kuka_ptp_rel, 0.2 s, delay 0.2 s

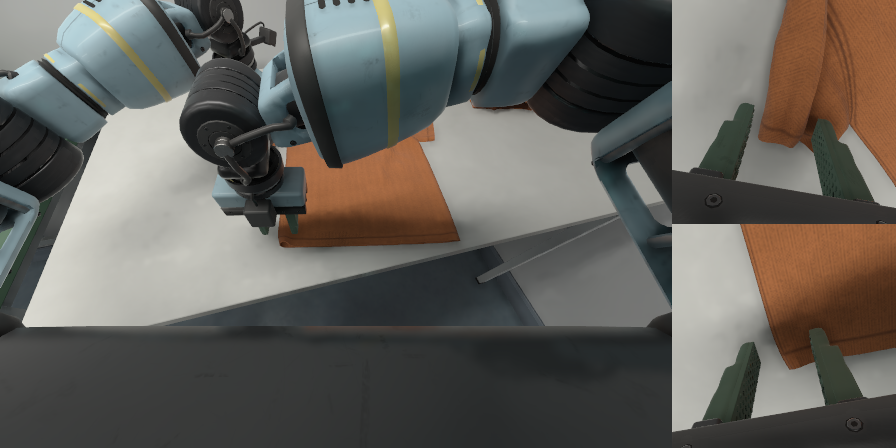R joints 139 -3 -101 96 -76 77 94, 406 98 830, 0 1 -100, 3 -100 -1, 40. L joints 120 23 -78 64 -97 88 -9, 676 158 834, 11 -13 -99, -75 -66 0, 47. Torso joints 286. Base. Head 0 60. Camera 217 0 1169, 50 0 -87, 0 -100 0

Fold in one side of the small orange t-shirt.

R: PTP_REL {A1 -0.48, A2 0.02, A3 -0.53, A4 0.09, A5 -0.54, A6 -0.43, A7 0.09}
R: GRIP(37.0)
L: PTP_REL {A1 -0.34, A2 0.10, A3 -0.10, A4 0.10, A5 -0.14, A6 -0.34, A7 -0.02}
